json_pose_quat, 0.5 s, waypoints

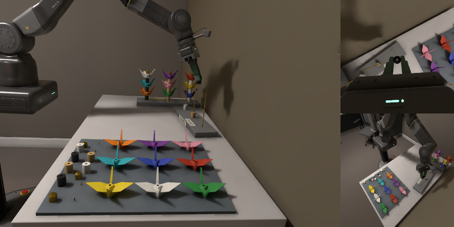R 788 -95 235, 39 -15 -91, -37 -93 0, 19. Base. Camera 598 -1026 381, 9 95 -31, 99 -7 7
{"arm": {"position": [0.788, -0.095, 0.235], "rotation": [0.040, 0.959, -0.182, 0.212], "gripper": 0.019}, "base": [0.000, 0.000, 0.000]}

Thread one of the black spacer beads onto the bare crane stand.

{"arm": {"position": [0.803, -0.090, 0.233], "rotation": [0.040, 0.959, -0.178, 0.215], "gripper": 0.000}}
